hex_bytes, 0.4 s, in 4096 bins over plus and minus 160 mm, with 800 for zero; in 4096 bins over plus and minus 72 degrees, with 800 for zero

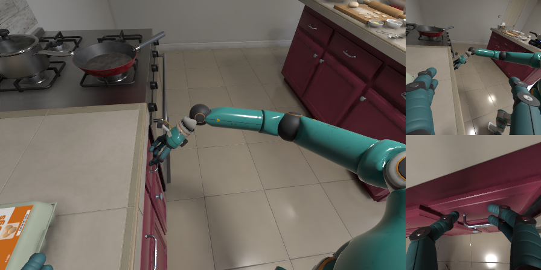R -165 591 426, -72 64 -27, -12 27 95, 51, tips 0 -35 145, 12 33 146, -12 34 146. L -110 265 18, 24 34 91, 97 -13 -21, 126, tips 0 75 145, 12 -74 147, -12 -74 147. Camera 1358, 2 74 67, 100 -3 0

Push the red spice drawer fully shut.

6B37DC5EB80080080059880073C8038008CB8088008AF802800800800800800800000800800800800800800800800800
